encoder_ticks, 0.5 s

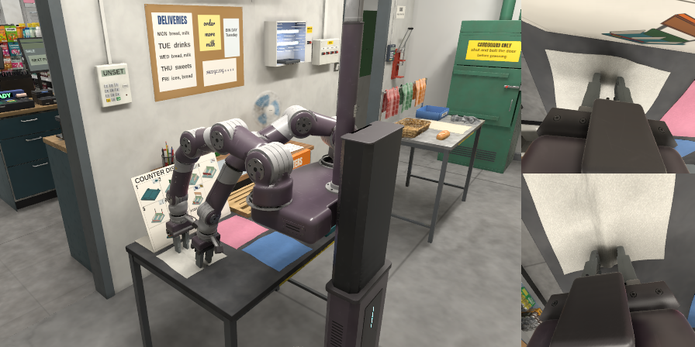R joints -56 70 35 45 -27 26 83, 372 187 16, 23 -2 -97, -6 -100 0, 31. L joints -2 72 23 61 0 23 -2, 510 177 13, 1 0 -100, -6 -100 0, 27. Torso joints 849. Base. Camera -548 936 832, 60 -70 -37, -76 -65 -1
1416,2847,2445,2558,1740,2341,2996,31,2030,2869,2314,2737,2049,2312,2028,27,849,0,0,2048

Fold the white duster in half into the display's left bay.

1415,2849,2445,2556,1739,2340,2997,18,2030,2872,2314,2736,2050,2312,2028,20,849,0,0,2048
